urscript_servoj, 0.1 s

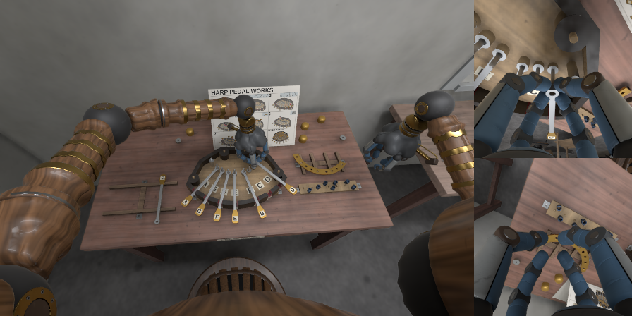R joints 96 52 -85 112 55 -107 -64, 493 -574 222, 0 0 -100, 31 95 0, 28, tips 0 -24 179, 24 0 179, 0 24 179, -24 0 179. L joints 13 68 -102 81 -96 70 67, 596 -121 113, -19 -17 -97, 98 -5 -19, 14, tips 0 15 177, 17 -1 177, 1 -18 179, -17 -1 178. Torso joints 524. Base. Head -4 58. Camera 106 -10 934, 52 -4 -85, -8 -100 0
servoj([1.6703, 0.9065, -1.4805, 1.9492, 0.9546, -1.8649, -1.1085]) # right
rq_move(218) # right
set_thumb([0.000, -0.024, 0.179]) # right
set_index([0.024, 0.000, 0.179]) # right
set_middle([0.000, 0.024, 0.179]) # right
set_ring([-0.024, 0.000, 0.179]) # right
servoj([0.2309, 1.1863, -1.7807, 1.4108, -1.6826, 1.2179, 1.1615]) # left
rq_move(237) # left
set_thumb([0.000, 0.015, 0.177]) # left
set_index([0.017, -0.001, 0.177]) # left
set_middle([0.001, -0.018, 0.179]) # left
set_ring([-0.017, -0.001, 0.178]) # left
set_torso([0.524])
set_base([0.000, 0.000, 0.0000])
set_head([-0.0765, 1.0134])

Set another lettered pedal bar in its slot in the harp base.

rq_move(217) # right
set_middle([0.000, 0.025, 0.179]) # right
servoj([0.2415, 1.1763, -1.7729, 1.4021, -1.6674, 1.2105, 1.1244]) # left
rq_move(255) # left
set_thumb([0.000, -0.005, 0.165]) # left
set_index([-0.014, 0.001, 0.157]) # left
set_middle([-0.001, 0.025, 0.144]) # left
set_ring([0.022, -0.003, 0.147]) # left
set_base([0.000, 0.000, 0.0004])
